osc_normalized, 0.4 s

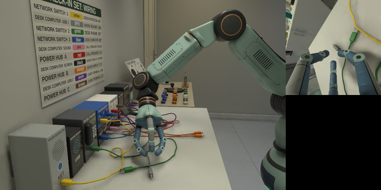R 453 263 61, -19 71 -68, 16 -66 -73, 27, tips 0 -21 147, 19 11 147, -19 11 146. Base. Camera 354 903 381, 18 -96 -22, -98 -19 -1

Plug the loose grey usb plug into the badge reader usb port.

[0.072, 0.102, -0.057, -0.568, -0.145, 0.011, 0.66, 0.000, -0.006, 0.003, 0.003, 0.007, 0.003, -0.007, 0.003, 0.004, 0.000, 0.000, 0.000]
